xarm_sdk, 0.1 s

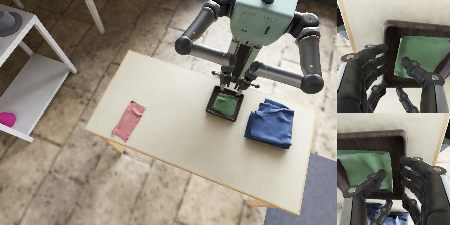R 337 -47 75, 9 11 -99, -100 0 -9, 24, tips 0 -22 145, 23 20 147, 0 20 146, -23 20 146. L 335 52 76, 8 -11 -99, 100 1 8, 23, tips 0 22 145, 23 -20 147, 0 -20 147, -23 -20 146. Base. Camera 1149 -75 1443, -34 -17 -93, -38 92 -3
right.set_servo_cartesian([336.7, -47.1, 75.1, -175.0, 6.1, -89.6])
right.set_gripper_position(163)
right.move_thumb(0.0, -21.8, 144.9)
right.move_index(23.0, 19.7, 146.7)
right.move_middle(0.0, 20.1, 146.4)
right.move_ring(-23.0, 20.3, 146.5)
left.set_servo_cartesian([334.8, 52.3, 76.2, 175.3, 6.4, 90.3])
left.set_gripper_position(158)
left.move_thumb(0.0, 21.6, 144.8)
left.move_index(23.0, -19.9, 146.6)
left.move_middle(0.0, -19.6, 146.7)
left.move_ring(-23.0, -19.6, 146.5)
base.move(0.0, 0.0, 0.0)

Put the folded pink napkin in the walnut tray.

right.set_servo_cartesian([335.6, -46.8, 92.4, -176.7, 5.9, -89.7])
right.set_gripper_position(165)
right.move_thumb(0.0, -22.3, 145.6)
right.move_index(23.0, 19.6, 147.0)
right.move_middle(0.0, 20.9, 146.6)
right.move_ring(-23.0, 20.9, 146.5)
left.set_servo_cartesian([333.7, 52.8, 92.5, 176.9, 6.2, 90.0])
left.set_gripper_position(162)
left.move_thumb(0.0, 22.6, 144.4)
left.move_index(23.0, -19.9, 146.9)
left.move_middle(0.0, -19.9, 146.8)
left.move_ring(-23.0, -19.7, 146.4)
